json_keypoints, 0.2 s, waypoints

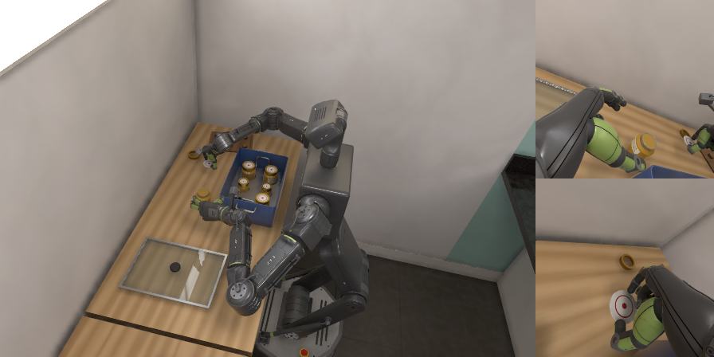R 536 -238 102, 0 0 -100, 69 -72 0, 30, tips 15 16 108, 16 77 108, 6 45 64, -10 41 57, -22 41 52. L 443 61 195, 32 -84 -44, -93 -35 1, 90, tips 15 6 124, 23 -99 125, 6 -99 125, -10 -40 66, -21 -39 60. Base. Camera 86 1122 1348, 9 -73 -68, -97 -20 9
{"right": {"points": [536.4, -238.3, 221.9, 519.0, -220.4, 101.9, 553.2, -256.2, 101.8], "thumb": [15.4, 16.4, 108.2], "index": [15.9, 77.3, 108.3], "middle": [6.2, 44.6, 64.2], "ring": [-9.6, 41.4, 57.4], "little": [-21.8, 41.4, 52.0]}, "left": {"points": [405.0, 161.6, 248.0, 391.5, 41.2, 195.7, 494.4, 80.2, 194.9], "thumb": [14.7, 5.8, 124.1], "index": [23.2, -99.1, 125.2], "middle": [5.9, -99.4, 125.3], "ring": [-9.7, -40.0, 65.9], "little": [-21.4, -38.8, 59.7]}, "base": [0.0, 0.0, 0.000]}

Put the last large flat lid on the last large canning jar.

{"right": {"points": [527.1, -183.5, 227.6, 514.6, -170.9, 107.7, 538.1, -195.6, 107.5], "thumb": [15.3, 19.2, 107.6], "index": [16.0, 75.1, 107.5], "middle": [6.3, 44.6, 64.2], "ring": [-9.8, 40.8, 58.0], "little": [-21.5, 41.5, 51.9]}, "left": {"points": [405.0, 161.7, 248.0, 391.5, 41.3, 195.6, 494.4, 80.4, 194.9], "thumb": [14.9, 6.6, 124.2], "index": [23.3, -99.1, 125.2], "middle": [5.8, -99.2, 125.3], "ring": [-9.7, -39.9, 65.4], "little": [-21.2, -38.8, 59.8]}}
